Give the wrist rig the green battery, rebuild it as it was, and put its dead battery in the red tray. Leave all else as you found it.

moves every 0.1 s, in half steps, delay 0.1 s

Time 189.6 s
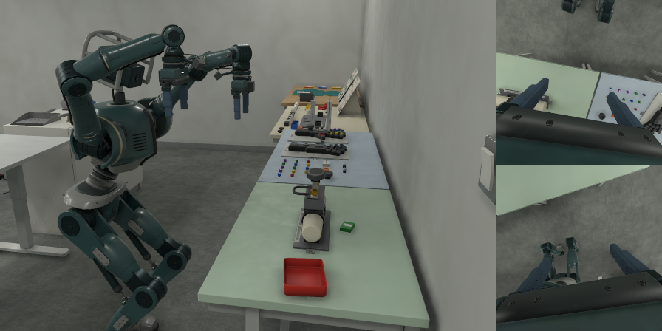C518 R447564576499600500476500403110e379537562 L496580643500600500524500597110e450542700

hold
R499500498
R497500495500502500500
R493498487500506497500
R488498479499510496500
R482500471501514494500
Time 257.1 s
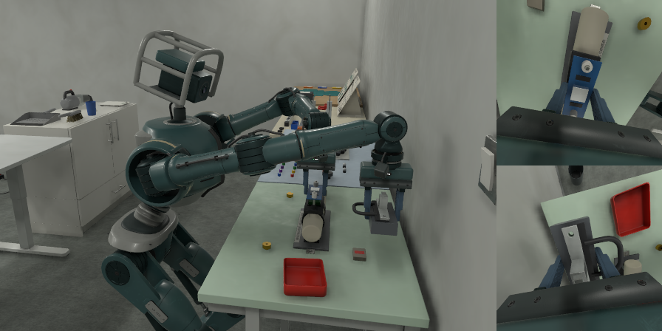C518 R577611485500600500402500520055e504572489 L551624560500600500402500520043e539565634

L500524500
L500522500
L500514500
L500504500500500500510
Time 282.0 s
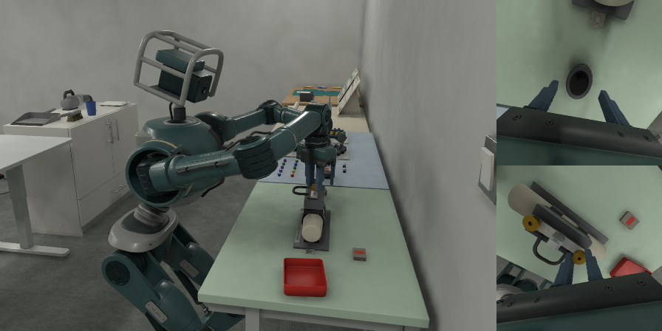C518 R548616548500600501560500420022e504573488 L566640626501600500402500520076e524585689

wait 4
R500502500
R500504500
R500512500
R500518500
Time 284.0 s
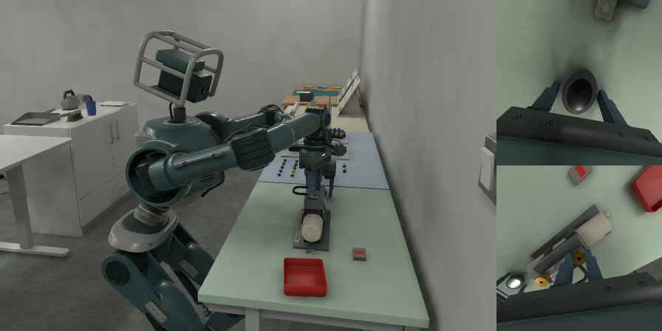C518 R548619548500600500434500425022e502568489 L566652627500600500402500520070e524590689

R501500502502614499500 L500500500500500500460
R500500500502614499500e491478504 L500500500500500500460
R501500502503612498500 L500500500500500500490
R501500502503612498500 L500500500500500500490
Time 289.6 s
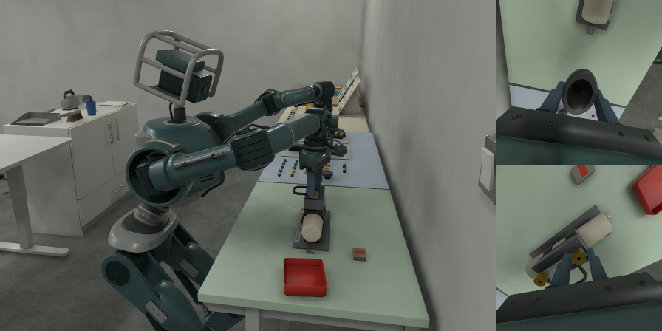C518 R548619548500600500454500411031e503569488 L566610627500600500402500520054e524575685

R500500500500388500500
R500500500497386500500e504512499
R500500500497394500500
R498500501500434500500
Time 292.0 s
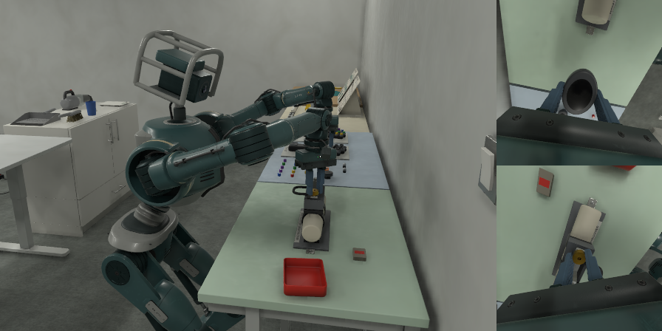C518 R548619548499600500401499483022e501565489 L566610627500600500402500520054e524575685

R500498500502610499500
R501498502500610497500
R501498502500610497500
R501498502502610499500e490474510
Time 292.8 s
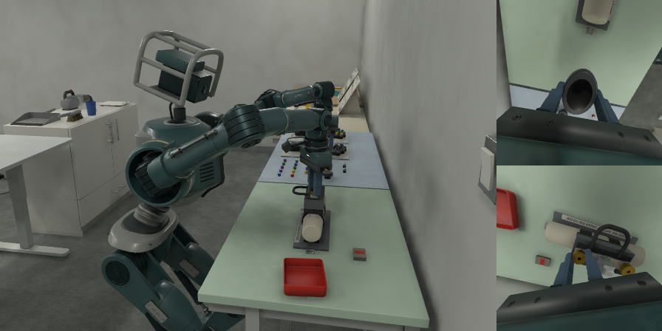C518 R547619548500600500478500598022e498556493 L566610627500600500402500520054e524575685

R500498500502610499500
R500498500502604499500
R500498500500566500500
R500498500500526500500
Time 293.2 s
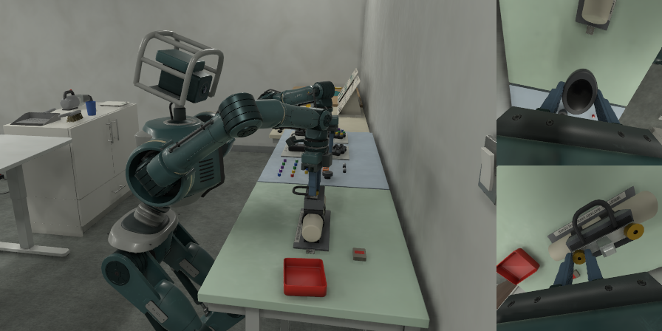C518 R547619548500600500554500584022e495550496 L566610627500600500402500520054e524575685

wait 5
R500496500
hold
hold
R500496500499532498500
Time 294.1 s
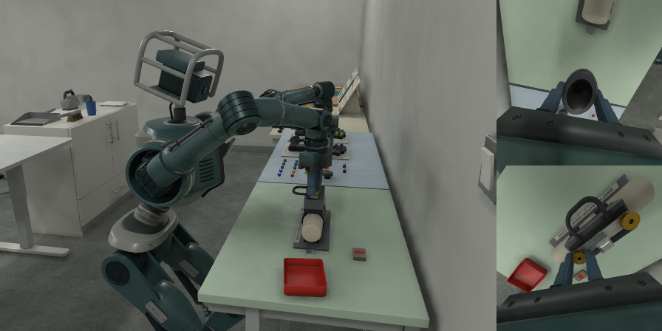C518 R547619548499600500563500578022e495549497 L566610627500600500402500520054e524575685

R500496500500560500500
R500496500502572499500
R500496500502568499500
R500496500500546500500
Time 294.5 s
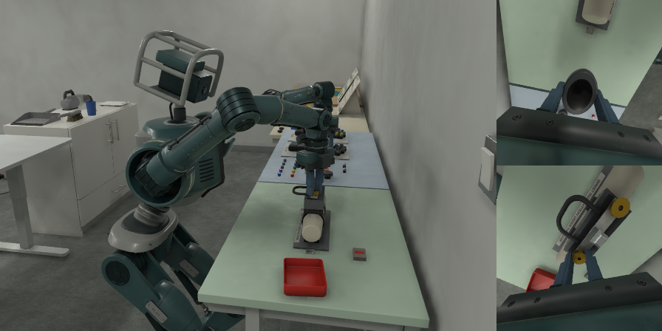C518 R548619548500600500584500554022e494547499 L566610627500600500402500520054e524575685

hold
hold
hold
R500496500500504500511
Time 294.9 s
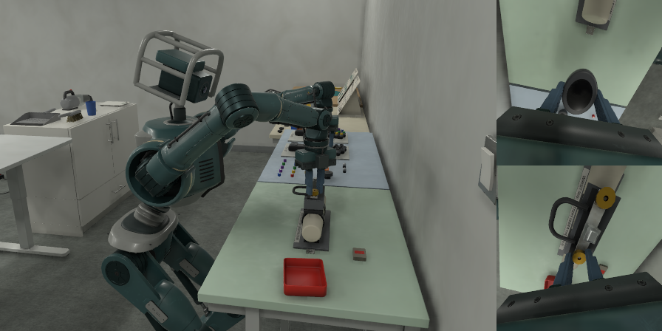C518 R548619548500600500593500537023e493546500 L566610627500600500402500520054e524575685

hold
R498500501
hold
R500488500 L497498485
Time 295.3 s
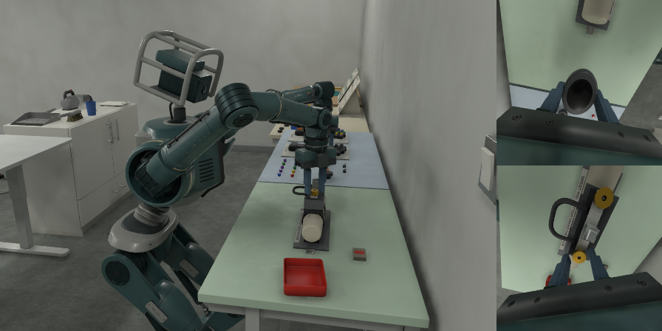C518 R548619548500600500593500535034e493546500 L566610627500600500402500520054e524575685

R499464498 L492492461
R502442496e482480506 L485486434
R506430491500496500500 L479480412
R520448476500486500517 L477478399e532466431
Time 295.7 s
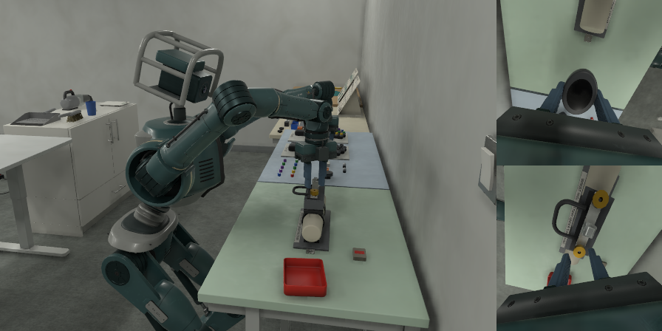C518 R548612548500600500594500535034e491544500 L564609619500600500402500520054e527574681

R539494455500474500500 L477480396e528464426
R553534437500468500500 L477480396
R556552433498466501500 L477480396
R555556436500466500500 L477478396
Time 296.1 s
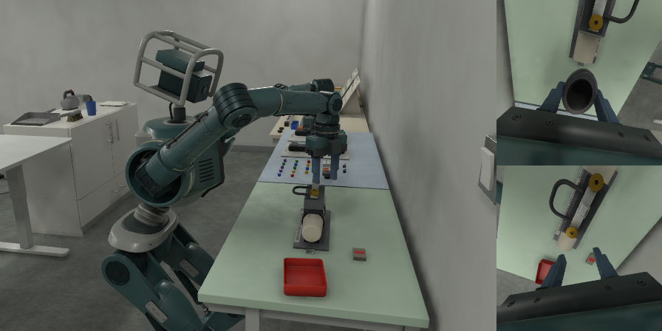C518 R555608540500600500586500550051e493547498 L559604597500600500402500520054e533567665

R553560437499464498500 L476478397
R553560437499464498500 L476480397
R553558440500466500500 L477482396
R546550447500470500500 L480502411e498488418
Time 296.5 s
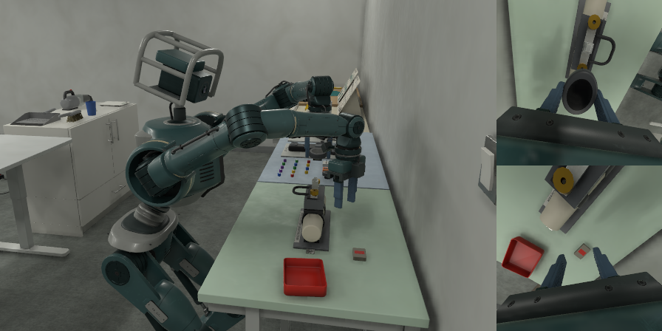C518 R568622524500600500568500573051e501561493 L554599572500600500402500520054e536561640

R534538461499478498500 L485534437e501502450
R521522478499464498500 L491548467
R510510490499428498500 L496542488
R502502496498402501500 L502526499
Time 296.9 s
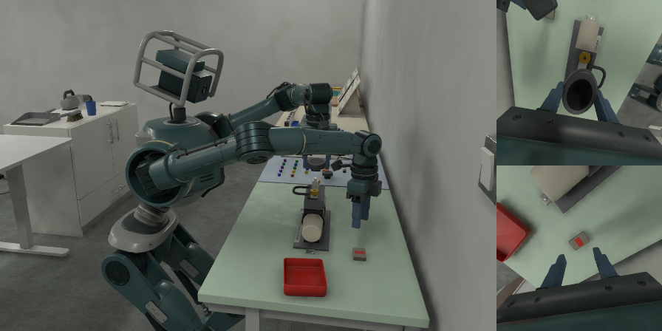C518 R574629517500600500552500585051e504566493 L551605560500600500402500520054e537562633

R498498501498394501500 L501510502
R500500503500394500500
R500500500500394500500e499506496 L500500500
R500500500500394500500
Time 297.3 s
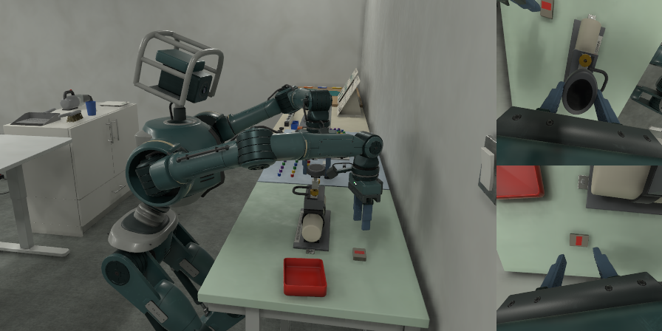C518 R575630517500600500471500596051e504570491 L551608560500600500402500520054e538564633

R500500500498394501500
R500500500498394501500
R500500500500392500500
R500512500500416500500
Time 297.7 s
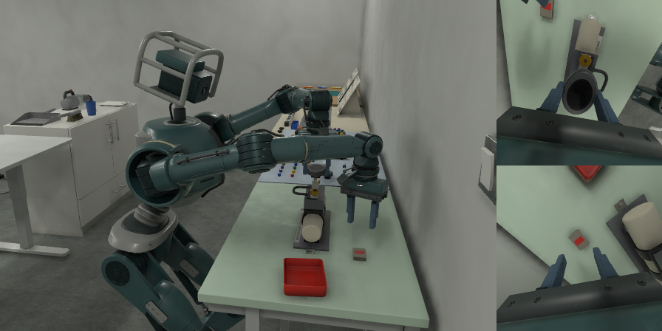C518 R575630517500600500417500555051e505572491 L551608560500600500402500520054e538564633

R500534500500458500500
R500544500
R500546500
R500532500
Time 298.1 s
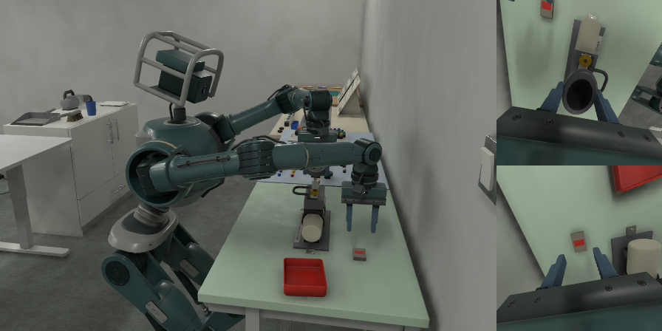C518 R575637517500600500402500520051e505576489 L551608560500600500402500520054e538564633

R500516500
hold
hold
hold
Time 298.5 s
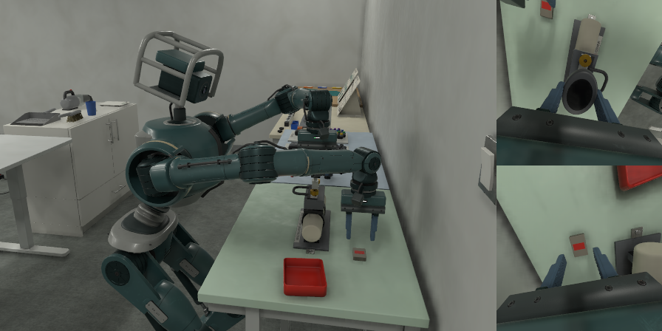C518 R575640517500600500402500520051e505577489 L551608560500600500402500520054e538564633

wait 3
R500516500500500500494 L500502500
R500532500 L500504500
R499542498 L500512500
R500542500e504510502 L500518500
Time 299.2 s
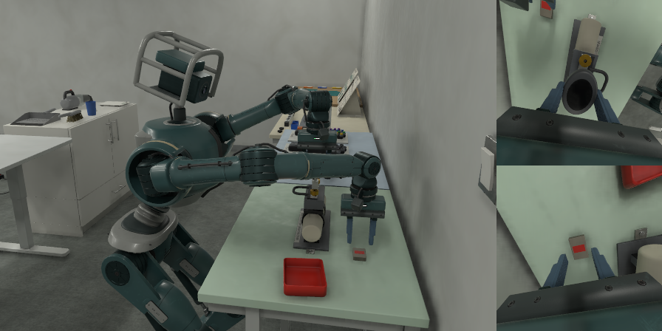C518 R575644517500600500402500520045e506579488 L551609560500600500402500520054e538564633

R500536500e505508504 L500514500
R500524500e503508500
R500514500e502508499
hold
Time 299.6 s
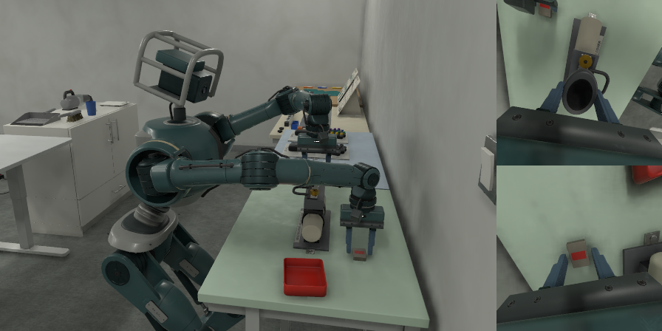C518 R575651517500600500402500520045e507582489 L551611560500600500402500520054e538565634

hold
hold
R500500500500500500484
hold
hold
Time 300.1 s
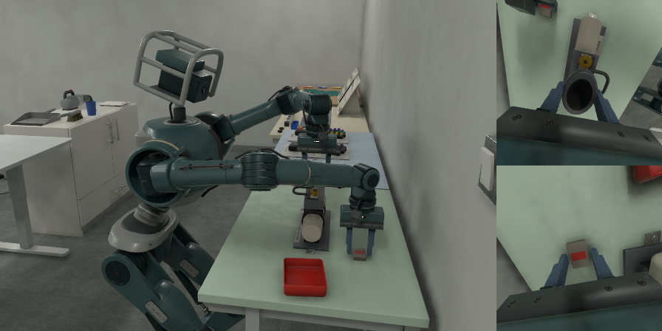C518 R575651517500600500402500520038e507582489 L551611560500600500402500520054e538565634

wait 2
R500500500500500500496
R499486498
R499460498
R487442489
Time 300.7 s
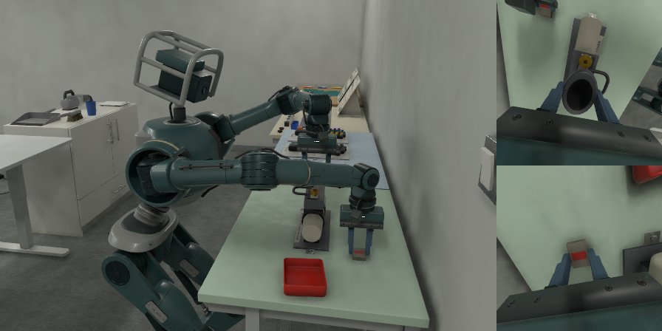C518 R574650517500600500402500520033e506581488 L551611560500600500402500520054e538565634

R463438472500498500500
R441444456500494500500
R427458446501494502500
R420470439500494503500
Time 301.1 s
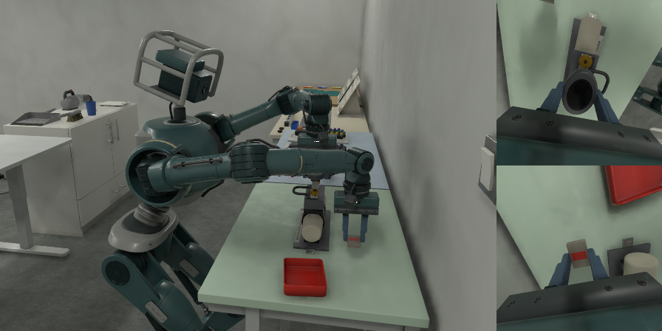C518 R567638512501600500402501518033e499574481 L551611560500600500402500520054e538565634

R417472436500494503500
R416472437500492500500
R416472437500492500500e413490444
R417480439500494503500
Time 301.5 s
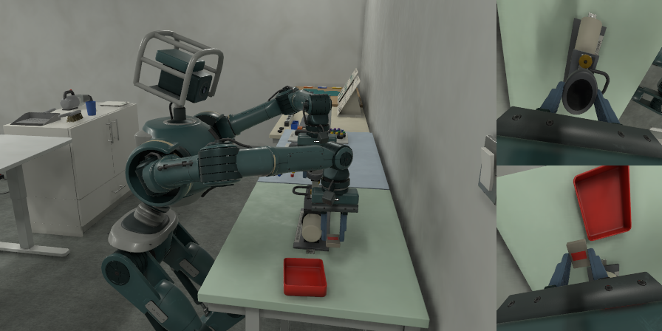C518 R550631499501600500401501513033e482571466 L551611560500600500402500520054e538565634

R421492441500494503500
R439512453
R467534474
R489536491
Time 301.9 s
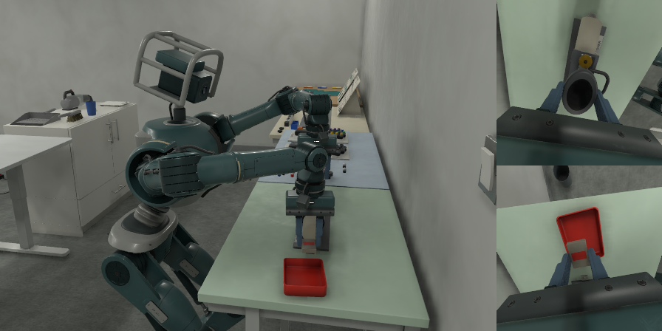C518 R534629487501600500400501509033e465573456 L551611560500600500402500520054e538565634

hold
R500504500500498500500
hold
hold
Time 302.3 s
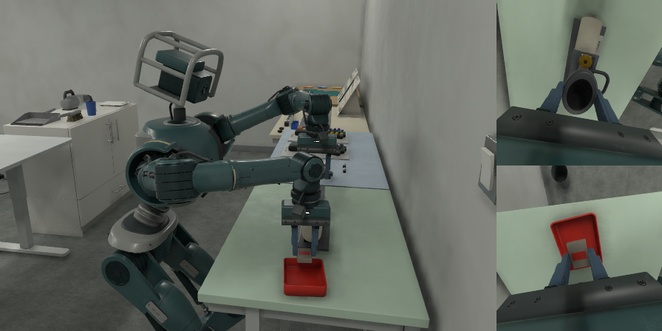C518 R532634486500600500400500509033e464575455 L551611560500600500402500520054e538565634

R502500499
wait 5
R500502500
hold
hold
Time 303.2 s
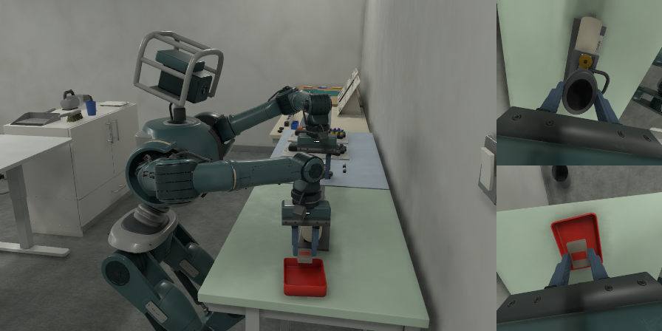C518 R532634486500600500400500508033e464575455 L551611560500600500402500520054e538565634

hold
L500512500
L500524500
L500534500
L500542500
L500544500
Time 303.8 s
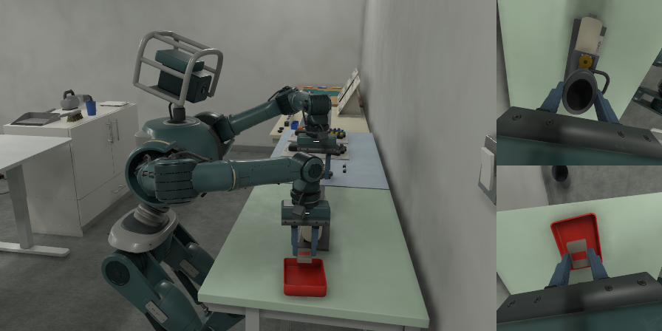C518 R532634486500600500400500508033e464575455 L551611560501600499402501520054e538565634

R504502499
hold
hold
L500528500
L500516500
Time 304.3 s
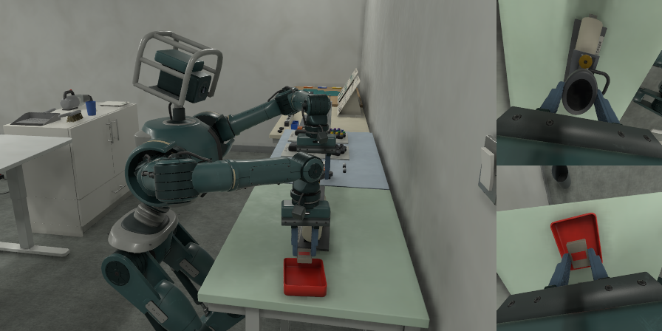C518 R532634486500600500400500508033e464575455 L551611560501600499402502520054e538565634

L500506500
L500496500
L500494500
hold
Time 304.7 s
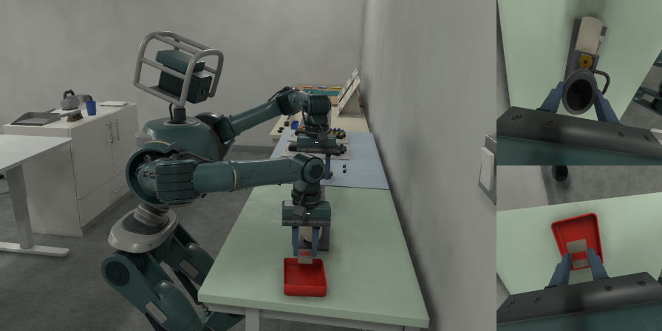C518 R533634486500600500400500508033e464575455 L551611560501600499402501520054e538565634

hold
hold
R498526501 L500496500
R500552503 L500500500502500503516
R500564503
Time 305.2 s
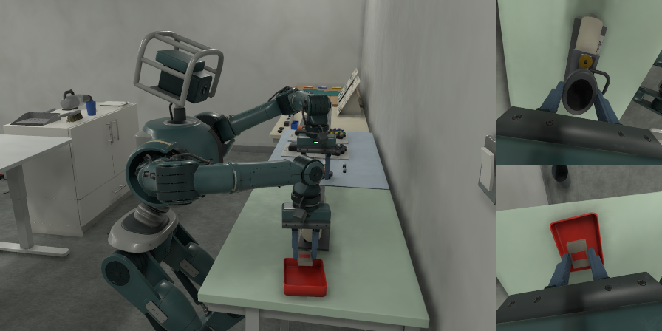C518 R532638486500600500400500508033e465576455 L551611560501600500402501520054e538565634

R501562502e509516499
R500550500e507510500
R500534500 L500496500
R500518500 L500474500
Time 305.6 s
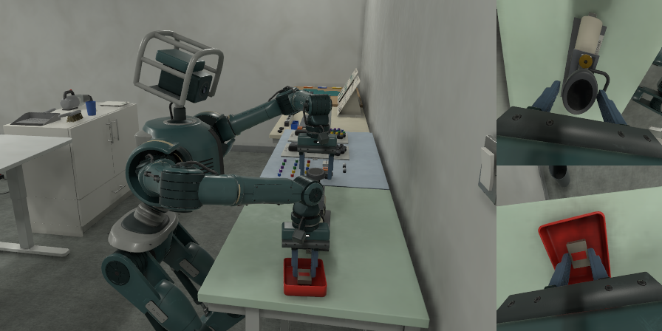C518 R533650486500600500400500508033e467580454 L551611560500600501402500520070e538565633

L498448501
L493434515
L486434535500500500540
L475454565
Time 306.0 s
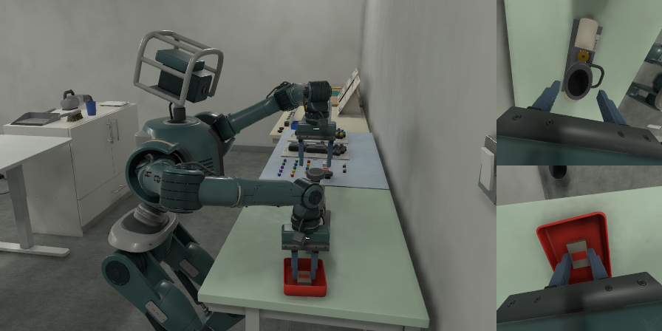C518 R533650486500600500400500508033e467580454 L549598564500600500402500520071e536560635

L465484589
L462500601e484500605
L460502602
L459502601
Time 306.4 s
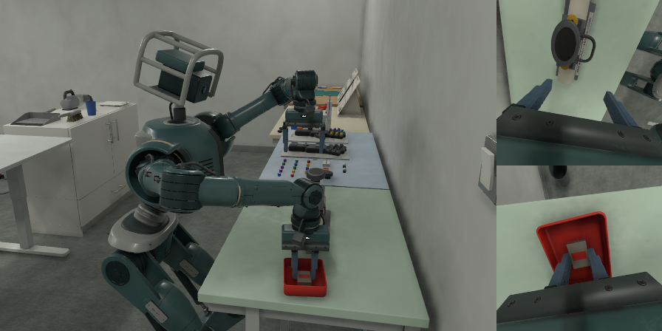C518 R533650486500600500400500508033e467580454 L542596581501600500402501520102e534559651

L461502597
L469502577
L477502553
L488502528
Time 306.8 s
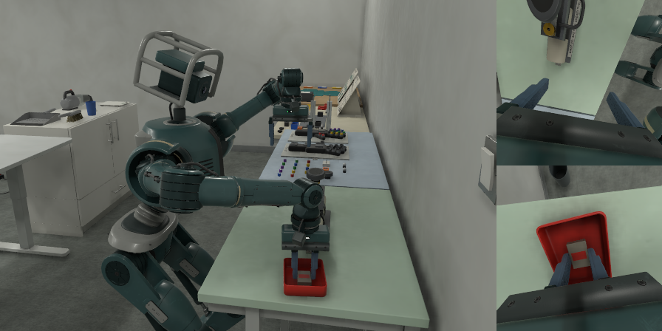C518 R533650487500600500400500508033e467580454 L535596599501600500402501520110e529562670

hold
hold
hold
R500504500
R500502500500500500512
